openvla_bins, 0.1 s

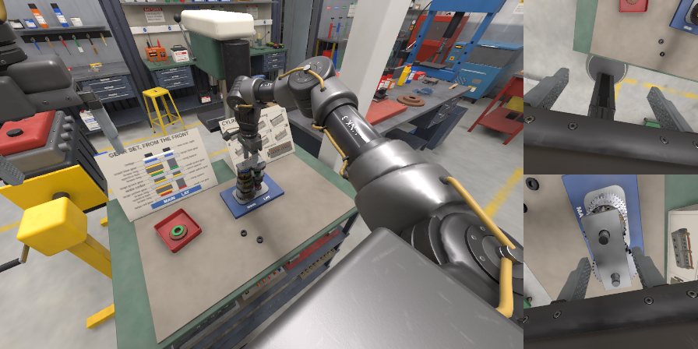R -47 -60 788, 0 73 68, -54 -57 61, 58. L -277 -23 273, 0 73 68, 82 -39 42, 110. Base. Head -35 43. Camera 724, 0 -73 -68

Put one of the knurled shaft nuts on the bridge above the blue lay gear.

129 121 119 128 132 132 135 128 128 128 128 128 128 255 128 128 128 128 128
